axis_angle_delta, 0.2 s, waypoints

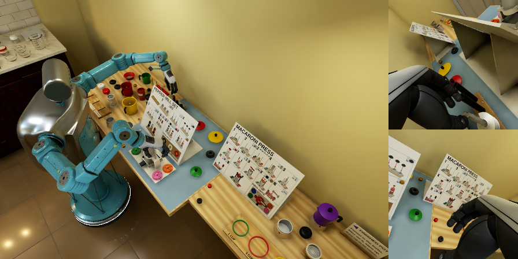R 599 -287 324, 0 0 -100, 99 17 0, 44, tips 15 17 124, 24 76 125, 6 76 125. L 615 331 180, -1 -1 -100, -65 76 0, 25, tips 15 -27 125, 24 -66 125, 6 -66 125. Base. Camera 771 -919 1199, 0 67 -75, 100 0 0

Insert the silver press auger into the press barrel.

right position: 0.0 0.0 0.0; gripper: 4.3; thumb: 0.0 0.1 0.0; index: 0.0 0.0 0.0; middle: 0.0 0.0 0.0
left position: 0.0 0.0 -0.9; gripper: 2.5; thumb: 0.0 0.0 0.0; index: 0.0 -0.1 0.0; middle: 0.0 0.0 0.0
base: 0.0 0.0 0.0
